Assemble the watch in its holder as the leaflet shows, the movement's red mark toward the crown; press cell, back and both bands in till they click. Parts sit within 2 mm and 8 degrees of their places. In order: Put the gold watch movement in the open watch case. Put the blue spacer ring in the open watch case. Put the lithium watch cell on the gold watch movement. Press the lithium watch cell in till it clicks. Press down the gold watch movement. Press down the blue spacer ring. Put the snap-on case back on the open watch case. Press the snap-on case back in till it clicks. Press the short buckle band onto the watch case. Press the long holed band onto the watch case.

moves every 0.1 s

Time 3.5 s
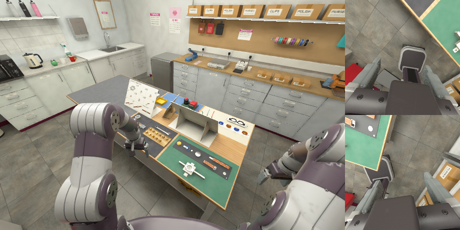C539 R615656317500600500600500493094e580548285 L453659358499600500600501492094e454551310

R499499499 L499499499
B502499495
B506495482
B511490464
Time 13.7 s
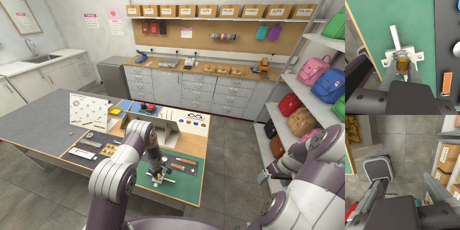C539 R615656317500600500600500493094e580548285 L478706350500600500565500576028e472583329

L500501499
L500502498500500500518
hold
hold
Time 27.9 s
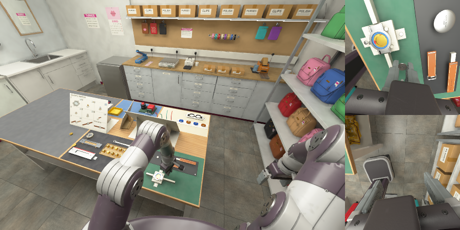C539 R615656317500600500600500493094e580548285 L495703354501600500565500576019e481582327

L456501490
L469503493
L482505495
L491506497
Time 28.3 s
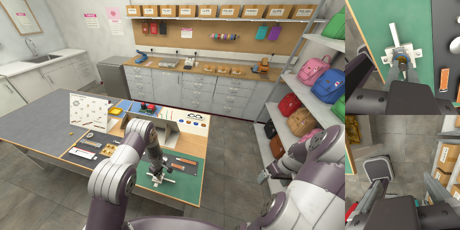C539 R615656317500600500600500493094e580548285 L478704350500600500565500576019e472581329

L496507499
L498507499
L498505499
hold
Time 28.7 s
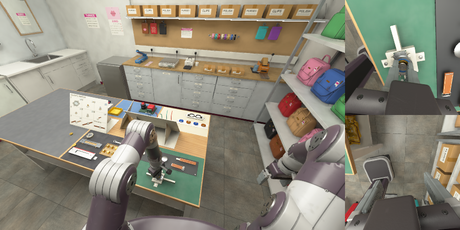C539 R615656317500600500600500493094e580548284 L477707350500600500565500576019e472584330

hold
L500499499
hold
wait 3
L499498500
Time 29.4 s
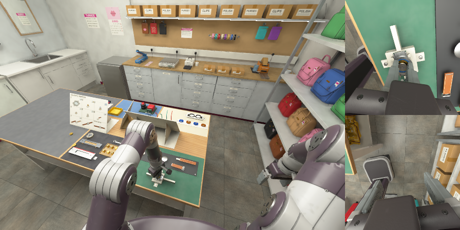C539 R615656317500600500600500493094e580548285 L477707350500600500565500576019e472584330

hold
L499500499
hold
hold
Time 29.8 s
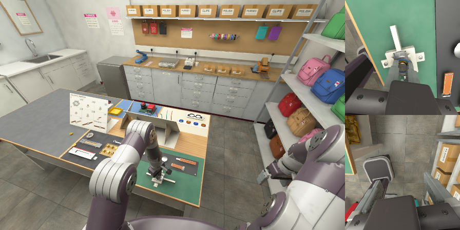C539 R615656317500600500600500493094e580548285 L477707350500600500565500576019e472584330

hold
L500498499
hold
L499499499
L499500499
hold
L499500499
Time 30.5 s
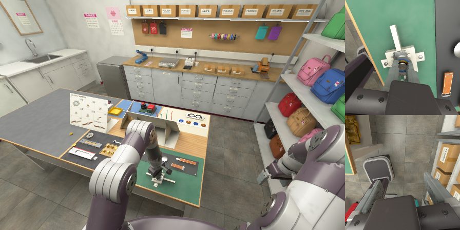C539 R615656317500600500600500493094e580548285 L478707350500600500565500576019e472584330

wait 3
L499499500
L499498500
hold
L500500499
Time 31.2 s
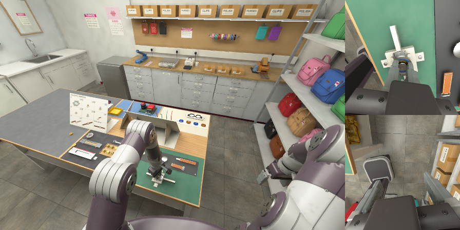C539 R615656317500600500600500493094e580548285 L477707350500600500565500576019e472584330

hold
L499500499
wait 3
L499499499501500500510
hold
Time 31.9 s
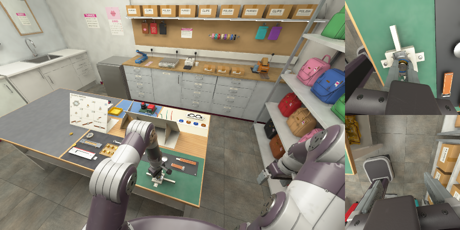C539 R615656317500600500600500493094e580548285 L477707350500600500565500576019e472584330

L500499499500500500500
hold
hold
L499499499
L499498499
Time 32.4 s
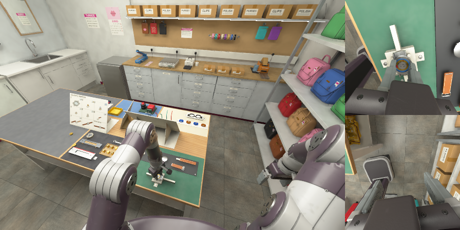C539 R615656317500600500600500493094e580548285 L478707350500600500565500576029e472584330

hold
hold
hold
L499500499500500500471
hold
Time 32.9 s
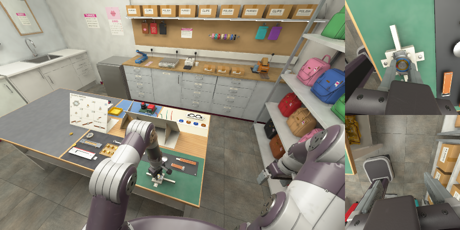C539 R615656317500600500600500493094e580548285 L478707350500600500565500576024e472584330

hold
L499499500
L499500500
L499503499
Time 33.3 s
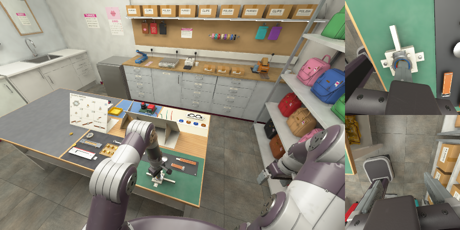C539 R615656317500600500600500493094e580548285 L478707350500600500565500576000e472584330

L499505499
L499505499
L499506499
L499508499
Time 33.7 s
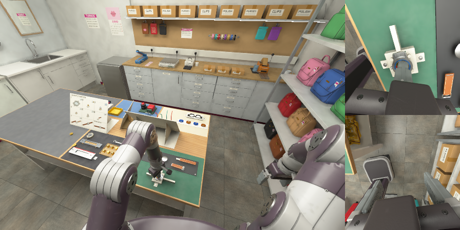C539 R615656318500600500600500493094e580548285 L478708351500600500565500576000e472585331

L499509499
hold
L499506499
L499500499
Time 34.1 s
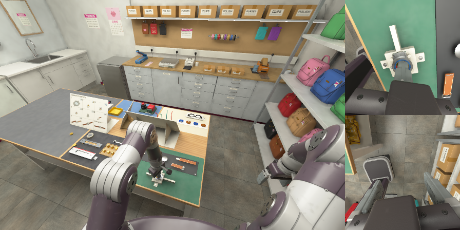C539 R615656318500600500600500493094e580548286 L478708351500600500565500576000e472585331

L499493499
L499488499
L499486499500500500540
L499488498500500500540
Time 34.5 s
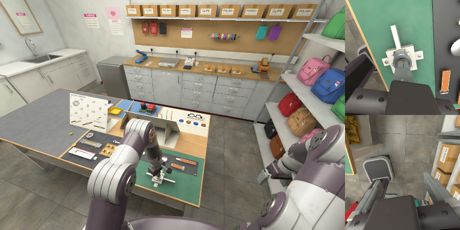C539 R615656317500600500600500493094e580548284 L477704350500600500565500576016e472581329

L499492499500500500540
L499497499500500500515
L499499500
hold
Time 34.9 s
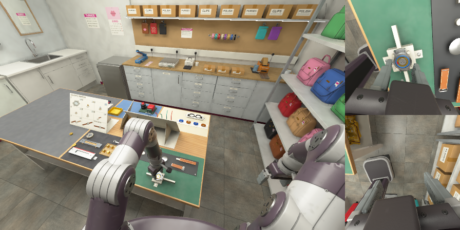C539 R615656317500600500600500493094e580548284 L477703350500600500565500576046e472580328

hold
hold
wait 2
L501497505
L503494513500500500513
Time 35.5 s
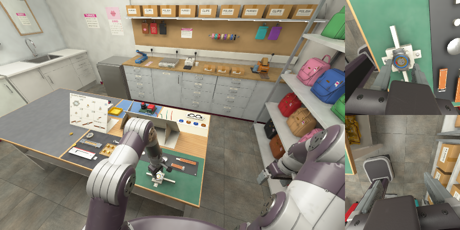C539 R615656317500600500600500493094e580548285 L478702352499600500565500576047e472580328

L507495527
L510498540
L513500548500500499500
L513500549
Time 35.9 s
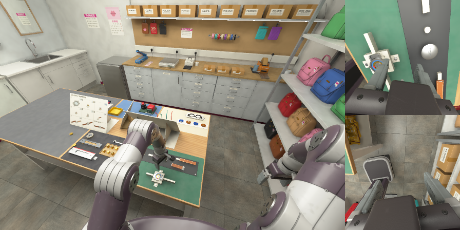C539 R615656317500600500600500493094e580548285 L482701367499600499565501576059e473585332

L512499546
L510500539
L506504525
L502508511
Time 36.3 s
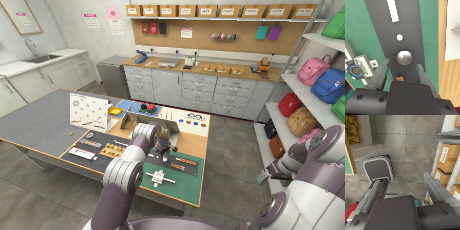C539 R615656317500600500600500493094e580548284 L486702383500600499565501576059e474595336

L500506503
hold
hold
hold
hold
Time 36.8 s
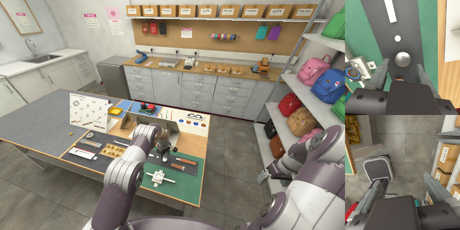C539 R615656317500600500600500493094e580548284 L487704384500600500565500576059e474596337

L499505500500500500494
L499511500
L499514500
L499512500
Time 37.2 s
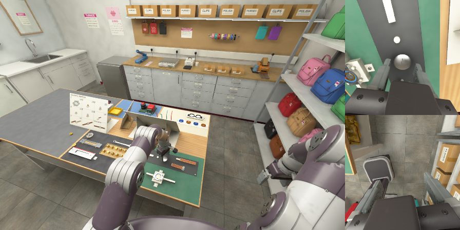C539 R615656317500600500600500493094e580548284 L487708384500600499565501576053e474600338

L499509499
L499507499
L499504499
L499502499
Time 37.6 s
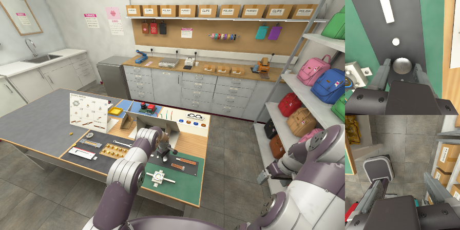C539 R615656317500600500600500493094e580548284 L486711384500600500565500576053e474603338

hold
hold
L499499499501500500460
L499499499501500500460
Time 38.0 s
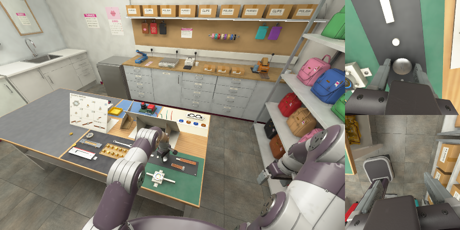C539 R615656317500600500600500493094e580548284 L486711384500600500565500576042e474603338

L499499499500500500460
L499499499500500500490
L499499499500500500490
L499499499500500500490
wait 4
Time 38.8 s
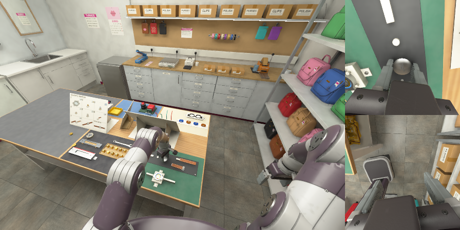C539 R615656317500600500600500493094e580548284 L486711384499600500565500576042e474603338

L499490498
L498481495
L495478483
L491482469
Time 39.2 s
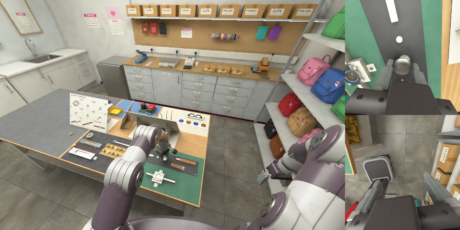C539 R615656317500600500600500493094e580548284 L486706381500600501565500576042e474596336

L488488456
L485495448
L484499446
L485500449
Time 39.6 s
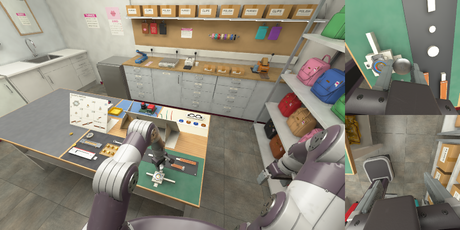C539 R615656317500600500600500493094e580548285 L480703361500600501565499576042e472584331

L489502463
L493504477
L497507489
L499509495
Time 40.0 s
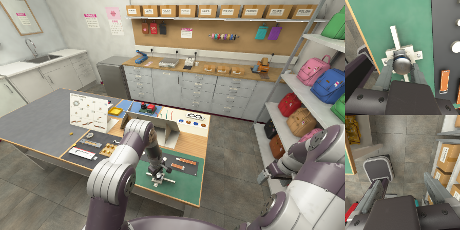C539 R615656317500600500600500493094e580548285 L478705351500600500565500576042e472582329

L499506498
hold
hold
hold
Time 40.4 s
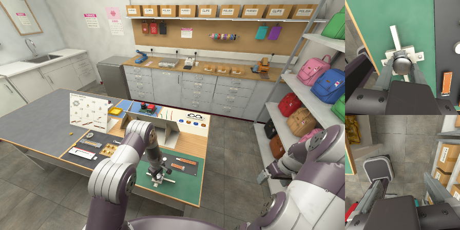C539 R615656317500600500600500493094e580548284 L477707350500600500565500576042e472583329

hold
hold
L499501500
L499503499
hold
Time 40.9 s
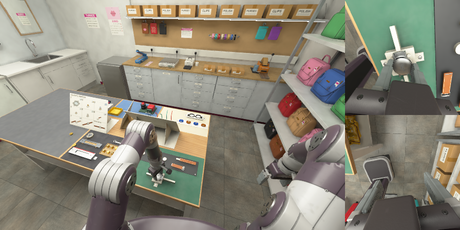C539 R615656317500600500600500493094e580548285 L477707350500600500565500576042e472584330

hold
hold
L499500499500500500510
L499500499500500500509
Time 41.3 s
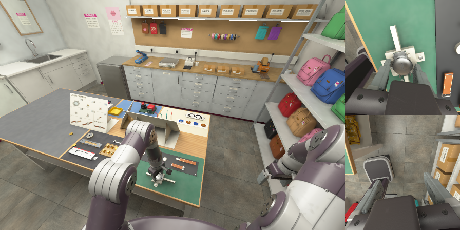C539 R615656317500600500600500493094e580548285 L477708350500600500565500576052e472584330

hold
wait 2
L500496500
L500493500500500500460
L499494499500500500460
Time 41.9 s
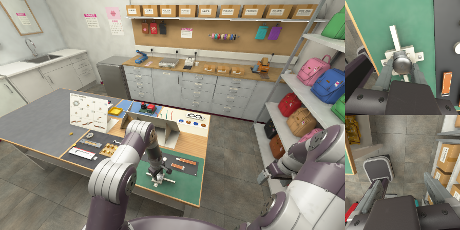C539 R615656317500600500600500493094e580548284 L478706350500600500565500576042e472583329

L499497499500500500490
L499499500500500500490
L499500500500500500490
L499502500
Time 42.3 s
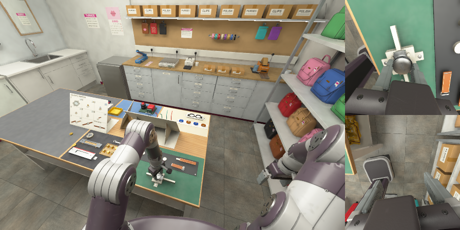C539 R615656317500600500600500493094e580548285 L477706350499600500565501576041e472583329

L499504499
L499504499
L499505499
L499506499
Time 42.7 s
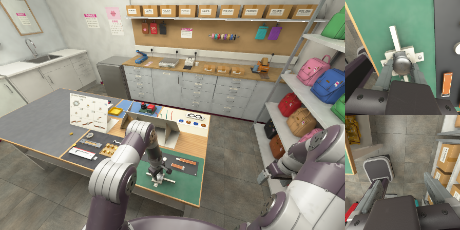C539 R615656317500600500600500493094e580548285 L477707351500600500565500576041e472584330

L499508499
hold
L499506499
L499500499
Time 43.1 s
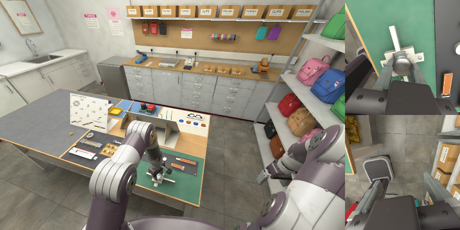C539 R615656318500600500600500493094e580548285 L477708351500600500565500576042e472585331

L499493499
L499487499
L499485498500500500505
L499487498
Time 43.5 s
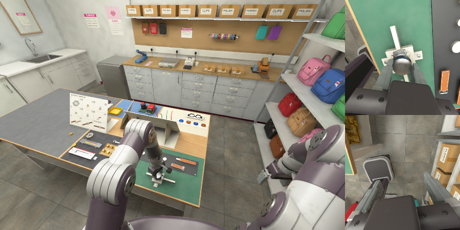C539 R615656317500600500600500493094e580548284 L477704350499600500565500576042e472581328

L499490499
L499494500
hold
hold
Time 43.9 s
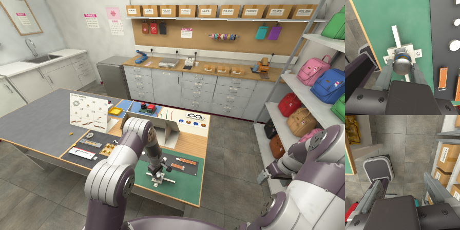C539 R615656317500600500600500493094e580548285 L477701350499600500565501576042e471579327

hold
L500505499
L500510499
L499512499
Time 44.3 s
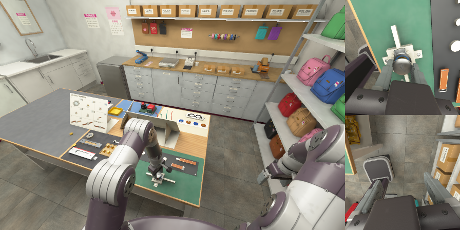C539 R615656317500600500600500493094e580548285 L478703351499600500565501576042e472581328

L499511499
L499507499
L499502499501500499500
hold
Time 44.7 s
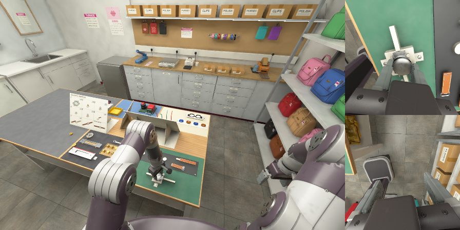C539 R615656317500600500600500493094e580548284 L478707350500600500565500576042e472583329

hold
hold
hold
L499501500
L499502499
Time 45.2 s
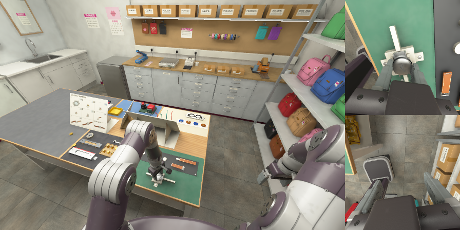C539 R615656317500600500600500493094e580548285 L477707351500600500565500576042e472584329

hold
hold
hold
L499500499500500500510
hold
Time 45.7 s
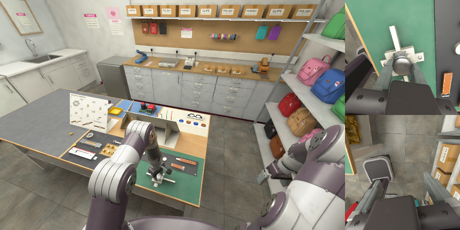C539 R615656317500600500600500493094e580548285 L477707350500600500565500576050e472584330

hold
hold
L500497499
L500494499
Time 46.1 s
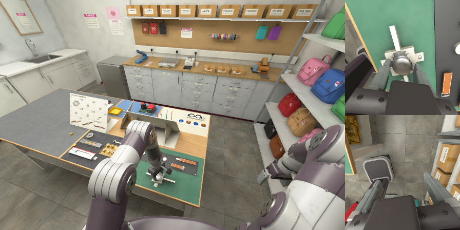C539 R615656317500600500600500493094e580548284 L478707350500600500565500576052e472584329

L500494499
hold
hold
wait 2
L499499499500500500460
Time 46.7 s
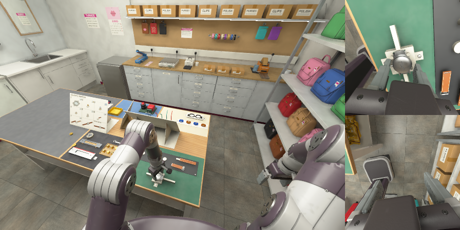C539 R615656317500600500600500493094e580548284 L478706350500600500565500576052e472583329

L499499499500500500460
L499499499500500500460
hold
hold
